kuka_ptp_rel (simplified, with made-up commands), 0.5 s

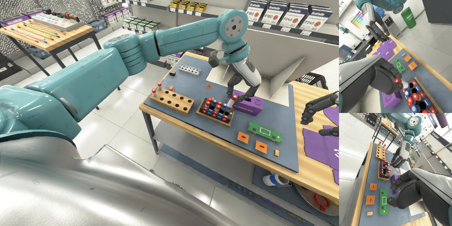R joints 63 56 -30 119 88 -88 -3, 444 -227 210, 0 0 -100, 57 82 0, 22, tips 15 28 124, 24 66 126, 7 65 125. L joints 89 15 -73 78 96 -71 -29, 508 -37 156, -1 1 -100, -1 100 1, 10, tips 15 -32 124, 24 -56 125, 6 -59 125. Torso joints 293. Base. Camera 138 33 477, 50 27 -82, 47 -88 0

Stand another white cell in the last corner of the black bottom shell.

R: PTP_REL {A1 -0.06, A2 0.03, A3 0.02, A4 -0.08, A5 0.02, A6 0.04, A7 -0.11}
R: GRIP(22.3)
L: PTP_REL {A1 -0.36, A2 -0.81, A3 -0.01, A4 -0.62, A5 -0.28, A6 0.39, A7 -0.41}
L: GRIP(0.0)
L: SET_thumb({thumb_x 0.0, thumb_y -1.0, thumb_z -0.1})
